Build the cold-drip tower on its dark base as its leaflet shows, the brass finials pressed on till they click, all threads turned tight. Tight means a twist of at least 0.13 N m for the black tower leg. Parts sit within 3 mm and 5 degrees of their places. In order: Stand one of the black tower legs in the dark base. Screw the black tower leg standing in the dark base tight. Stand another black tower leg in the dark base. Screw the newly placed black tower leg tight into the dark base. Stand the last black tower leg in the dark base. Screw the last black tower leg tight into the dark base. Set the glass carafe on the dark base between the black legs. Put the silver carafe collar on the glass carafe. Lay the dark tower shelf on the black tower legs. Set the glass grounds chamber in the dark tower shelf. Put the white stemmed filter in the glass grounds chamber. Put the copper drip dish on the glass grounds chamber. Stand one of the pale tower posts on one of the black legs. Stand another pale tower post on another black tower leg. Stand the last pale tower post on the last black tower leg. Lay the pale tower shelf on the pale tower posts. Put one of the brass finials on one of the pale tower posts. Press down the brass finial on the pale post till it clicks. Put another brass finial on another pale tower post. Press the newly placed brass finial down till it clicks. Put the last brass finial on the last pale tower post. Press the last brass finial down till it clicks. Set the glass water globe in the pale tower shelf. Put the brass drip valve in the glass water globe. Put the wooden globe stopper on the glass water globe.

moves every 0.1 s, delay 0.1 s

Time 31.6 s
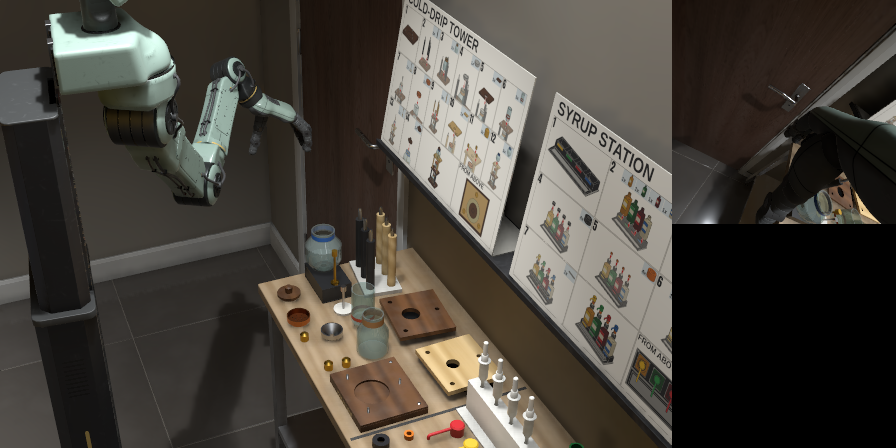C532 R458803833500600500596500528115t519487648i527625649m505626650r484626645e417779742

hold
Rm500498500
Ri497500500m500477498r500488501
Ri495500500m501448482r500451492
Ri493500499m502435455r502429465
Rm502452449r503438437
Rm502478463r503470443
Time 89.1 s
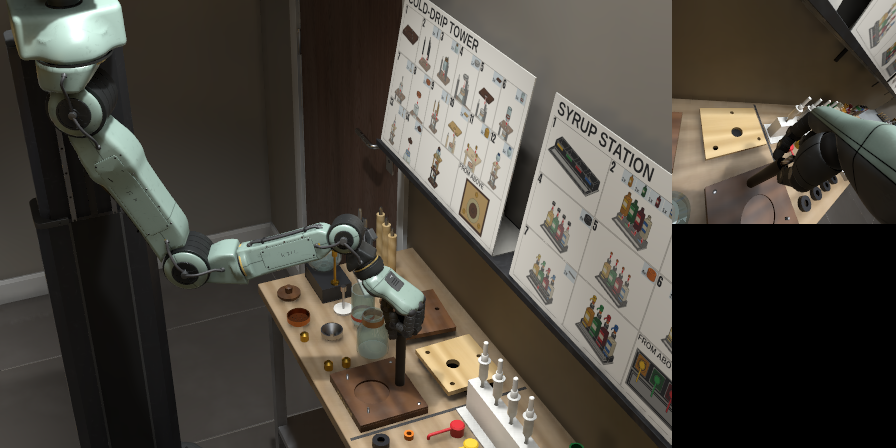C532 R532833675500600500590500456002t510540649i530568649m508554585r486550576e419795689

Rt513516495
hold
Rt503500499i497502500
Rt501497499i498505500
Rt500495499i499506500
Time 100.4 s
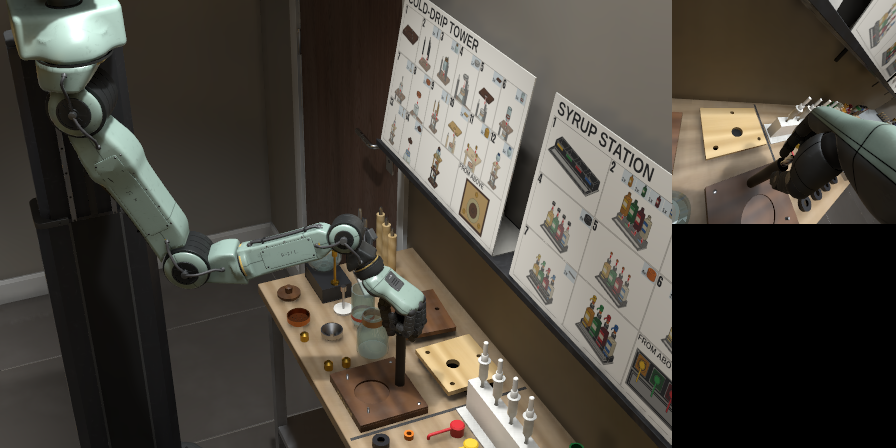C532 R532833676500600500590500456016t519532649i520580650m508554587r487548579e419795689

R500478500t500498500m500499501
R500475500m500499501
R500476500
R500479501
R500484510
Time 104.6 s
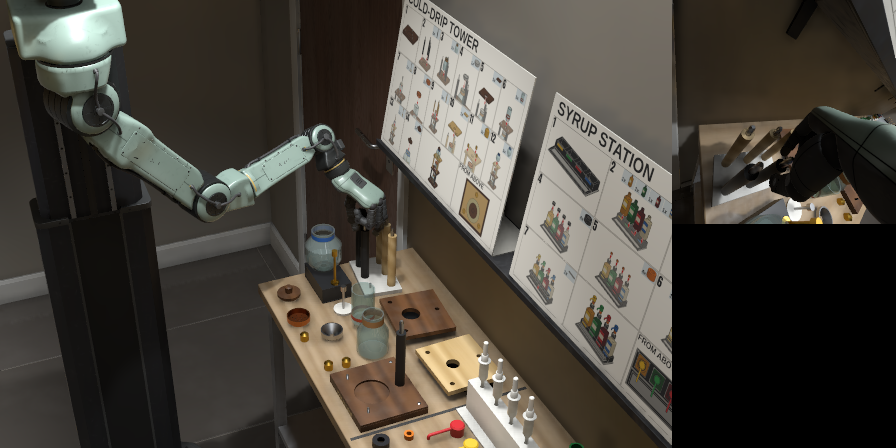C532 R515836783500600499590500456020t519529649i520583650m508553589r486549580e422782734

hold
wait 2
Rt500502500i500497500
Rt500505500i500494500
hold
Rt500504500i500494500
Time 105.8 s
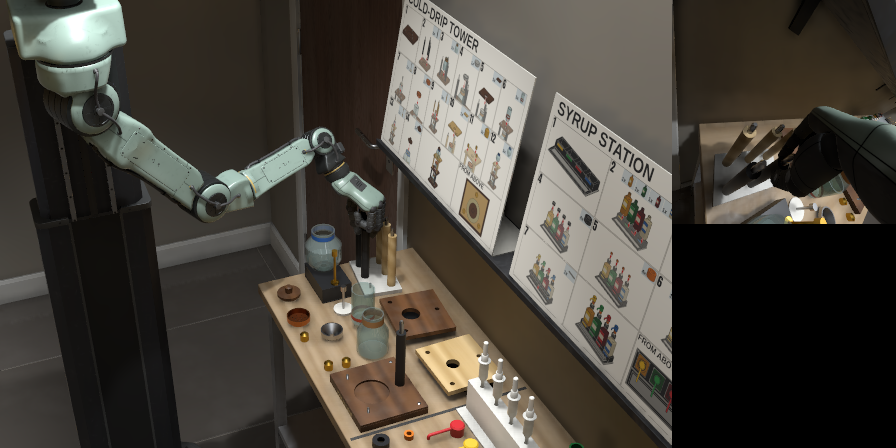C532 R515837783500600500590500457009t519536649i521574651m508553589r486549580e422783734

Rt501514496i502486495m500500496r500500496
Rt502516495
Ri503485495m500500496r500500497
Rm500500496r500500497
Rt502515496i502485495r500500497
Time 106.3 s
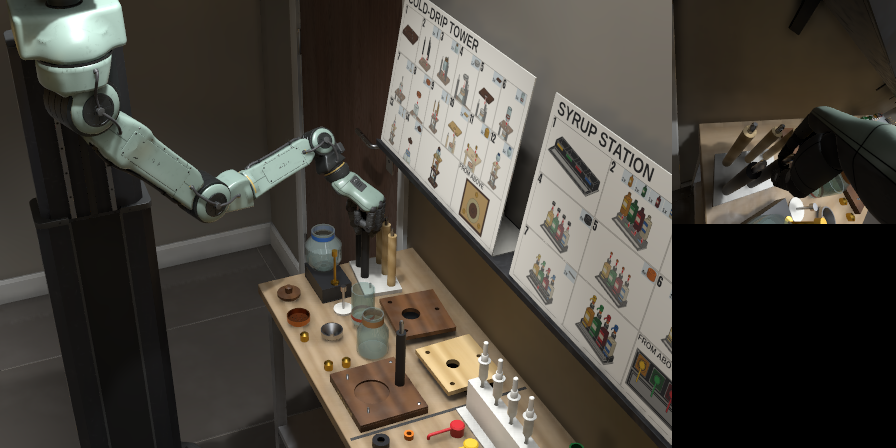C532 R515837783500600500590500457007t519537648i521572650m508553585r487549576e422783734

Rm500500496r500501497
R499499500r500501497
R499492500m500500496r500501497
R500483499
R499480497m500500497r500501497
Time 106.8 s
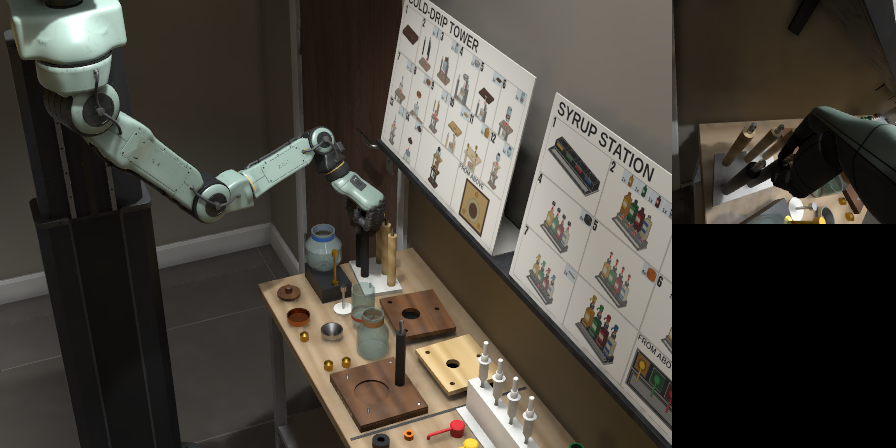C532 R515836783500600500590500456007t519536648i521572650m508553579r486550571e422783734

R497480492
R494477482
R491473472
R488471464
R486470459
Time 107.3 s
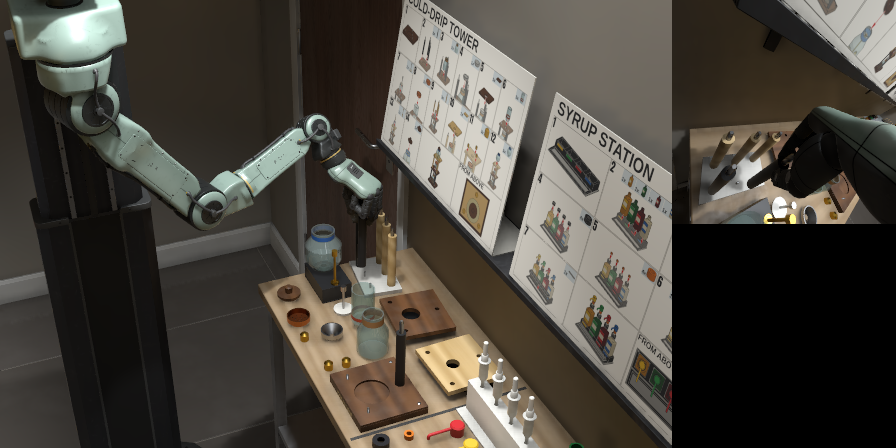C532 R512823775500600500590500457007t519537648i521572650m508553577r486551568e419786730

R486472457
R486475456
R487479453499501501500
R488483451
R489489449
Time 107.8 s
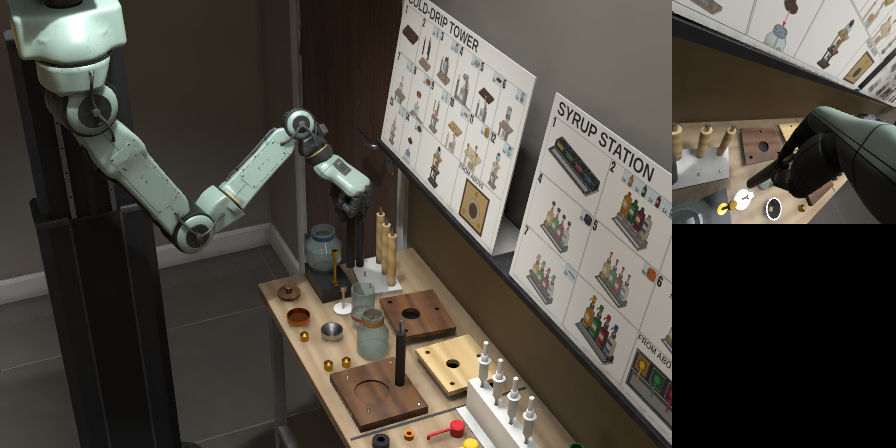C532 R505808751501600500590500456007t519537648i521572650m508553577r486551568e413793718

R491496447
R494503447
R496509448
R498513449
R499516449
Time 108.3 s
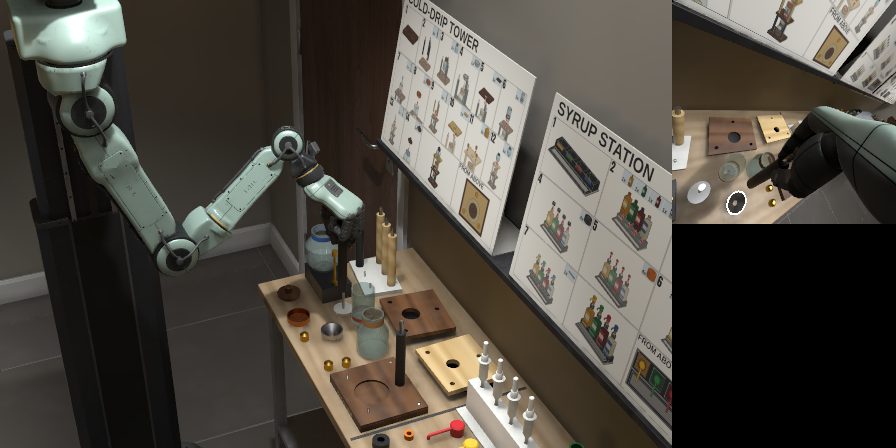C532 R500807723500600500590500456007t519537648i521572650m508553577r486551568e406799704

R501519450
R502521451
R503522453
R503522455
R503521462
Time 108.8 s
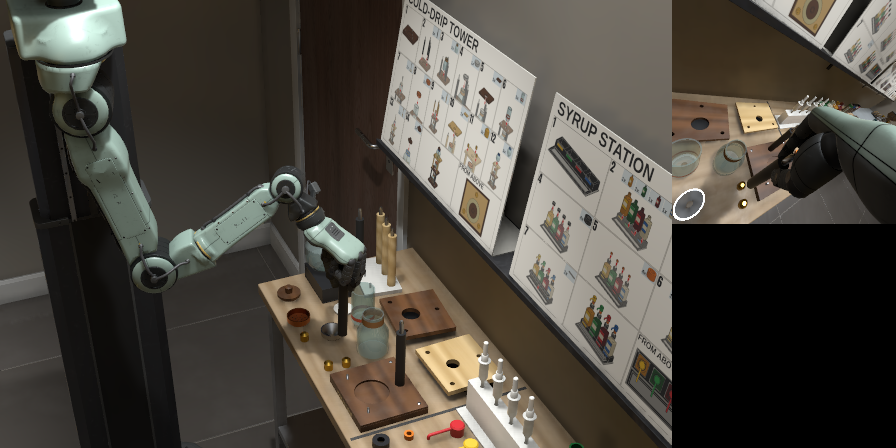C532 R501818695499600500590501456007t519537648i521572650m508553577r486551568e398802694

R503518470
R502514480
R501510488
R500505495
R500501499
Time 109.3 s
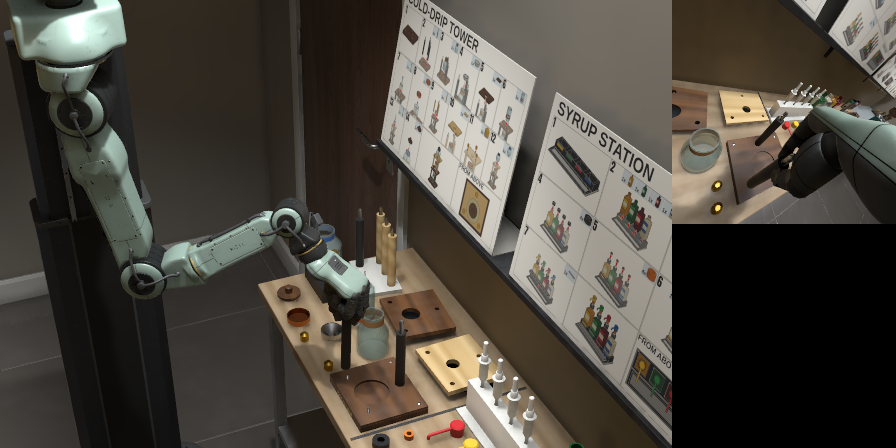C532 R503827680499600500590500456007t519537648i521572650m508553577r486551568e394803691

hold
R500500500t503515496m500501499r500501499
hold
hold
hold
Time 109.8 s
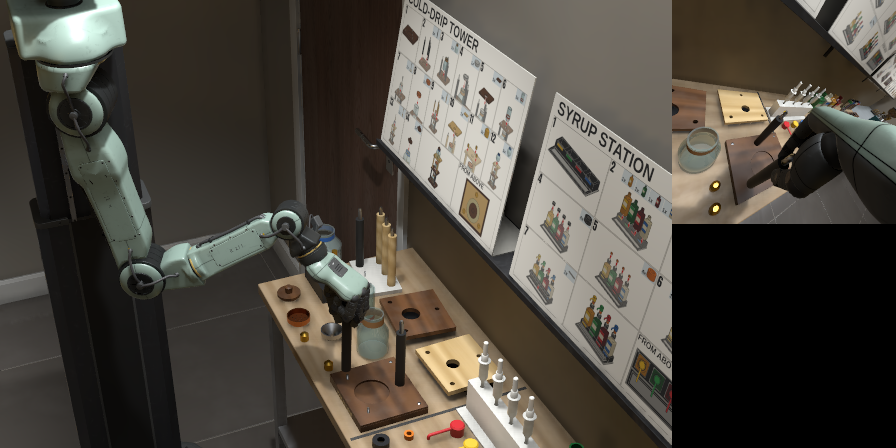C532 R503828680500600500590500456007t520537648i521572650m508554576r486551567e394803691

R500501500
R502503499
R503504499
R502504499
R500505499
